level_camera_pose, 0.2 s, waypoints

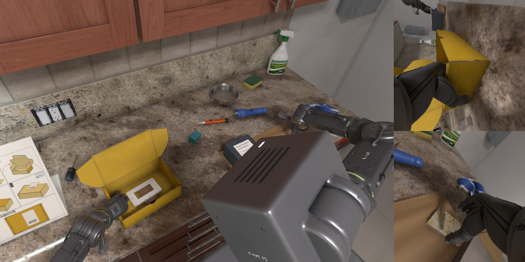R 468 808 772, 1 100 -1, 59 0 81, 64, tips 12 1 105, 18 77 105, 3 78 105, -11 77 102, -23 77 91. L -247 830 410, -40 77 50, -79 -1 -62, 28, tips 12 -18 104, 18 -60 105, 3 -59 105, -11 -60 102, -23 -61 92. Base. Camera 868, 3 73 69, 100 -4 0
R617702443501600499559500581064t500500500i500500500m500500500r500500500l500500500 L438707353460577550421499438028t500500500i500500500m500500500r500500500l500500500 B500500500

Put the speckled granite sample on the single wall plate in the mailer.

R617708442501600499559500581064l499503499 L438707353460577550421499439029i502500500
